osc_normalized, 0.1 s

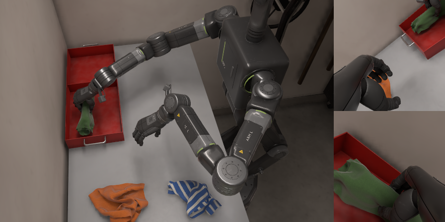R 696 -114 56, 12 0 -99, 99 0 12, 13, tips 17 19 124, 21 49 125, 4 45 124, -12 46 121, -28 88 110. L 427 172 192, 0 0 -100, -100 3 0, 47, tips 15 -16 124, 21 -78 125, 4 -78 125, -13 -78 122, -28 -80 110. Base. Camera 488 869 1234, -12 -61 -79, -98 18 0

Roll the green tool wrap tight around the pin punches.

[0.000, 0.000, 0.000, 0.000, 0.000, 0.000, 1.00, 0.000, 0.000, 0.000, 0.000, 0.000, 0.000, 0.000, 0.000, 0.000, 0.000, 0.000, 0.000, 0.000, 0.000, 0.000, 0.000, 0.000, 0.000, 0.000, 0.000, 0.000, 0.03, 0.000, 0.000, 0.000, 0.000, 0.000, 0.000, 0.000, 0.000, 0.000, 0.000, 0.000, 0.000, 0.000, 0.000, 0.000, 0.000, 0.000, 0.000]
